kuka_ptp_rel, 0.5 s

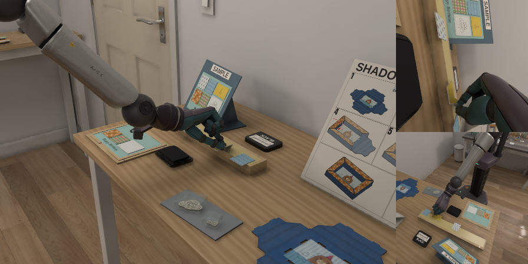R joints -46 61 -34 90 5 -27 -19, 711 213 50, 64 -33 -70, 64 72 25, 0, tips 14 43 124, 16 54 125, 7 44 66, -9 40 58, -21 40 53. Torso joints 667. Base. Camera 421 -691 533, 22 88 -43, 97 -26 -2

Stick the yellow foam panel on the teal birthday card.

PTP_REL {A1 -1.31, A2 -3.24, A3 -0.57, A4 0.48, A5 0.17, A6 3.33, A7 -0.83}
SET_middle({middle_x 0.0, middle_y 1.1, middle_z -1.4})
SET_ring({ring_x -1.0, ring_y 0.7, ring_z -0.3})
SET_little({little_x -0.1, little_y 0.4, little_z -1.0})
SET_base({forward 0.0, left 0.1, turn_left 0.05})
